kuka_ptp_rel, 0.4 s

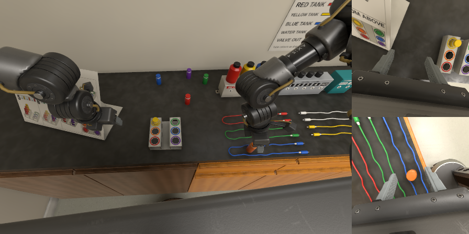R joints 104 28 -140 134 -70 -10 113, 339 -357 85, -10 -38 -92, -97 25 0, 62. L joints 104 30 -118 133 -67 -24 1, 457 201 147, 34 -6 -94, -15 -99 0, 70. Torso joints 913. Base. Head -7 56. Camera 120 -8 642, 55 -7 -83, -12 -99 0

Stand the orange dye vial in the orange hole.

R: PTP_REL {A1 -4.17, A2 -0.49, A3 -0.08, A4 -2.97, A5 0.32, A6 -2.71, A7 -0.82}
L: PTP_REL {A1 -0.03, A2 0.03, A3 -0.02, A4 0.05, A5 0.00, A6 -0.08, A7 0.01}
